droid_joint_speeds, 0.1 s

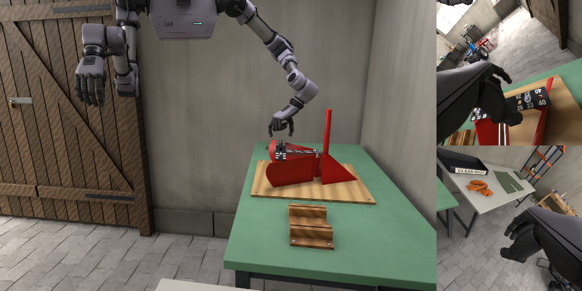R joints 8 5 124 4 -94 3, 474 -290 395, 0 0 -100, 100 0 0, 27, tips 15 26 125, 22 68 126, 5 68 125, -13 68 121, -33 69 109. L joints -30 50 104 84 -70 -98, 208 398 174, 0 0 -100, 9 100 0, 46, tips 15 -5 123, 24 -89 125, 5 -43 74, -11 -40 66, -27 -37 59. Torso joints 733. Base. Camera 1425 -64 516, -95 14 -29, 15 99 -3

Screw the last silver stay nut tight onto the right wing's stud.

[0.01, -0.01, -0.01, -0.01, 0.00, -0.01, 0.71, 0.000, 0.000, 0.000, 0.000, 0.000, 0.000, 0.000, 0.000, 0.000, 0.000, 0.000, 0.000, 0.000, 0.000, 0.000, -0.09, 0.35, 0.47, 0.05, 0.77, 1.31, 0.52, 0.000, 0.000, 0.000, 0.000, 0.000, 0.000, 0.000, 0.000, 0.000, 0.000, 0.000, 0.000, 0.000, 0.000, 0.000, 0.000, 0.000, 0.000, 0.00]
